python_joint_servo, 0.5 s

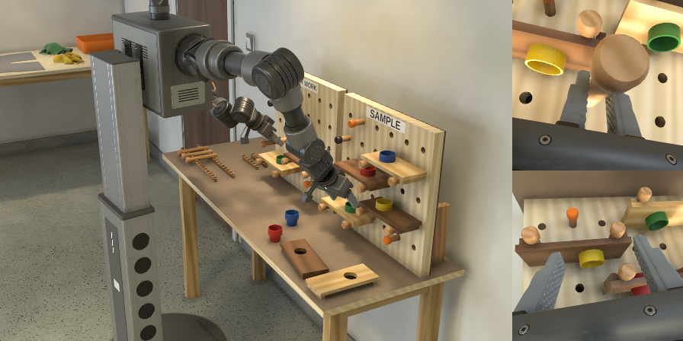R joints 25 101 -90 111 14 -4 80, 331 -589 255, 63 11 -77, -18 98 0, 70. L joints 47 10 -98 104 37 -88 55, 500 -23 236, 71 -9 -70, 13 99 0, 18. Torso joints 923. Base. Camera -868 -1923 1076, 51 77 -38, 83 -56 -1
right.servo_j([0.439, 1.763, -1.574, 1.946, 0.253, -0.063, 1.389])
right.gripper.move(0.070)
left.servo_j([0.812, 0.177, -1.711, 1.822, 0.652, -1.544, 0.960])
left.gripper.move(0.018)
torso.move(0.923)
base.move(0.000, 0.000, 0.000)

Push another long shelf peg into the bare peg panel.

right.servo_j([0.439, 1.763, -1.576, 1.945, 0.255, -0.061, 1.388])
left.servo_j([0.716, 0.101, -1.482, 1.684, 0.562, -1.463, 0.823])
left.gripper.move(0.000)
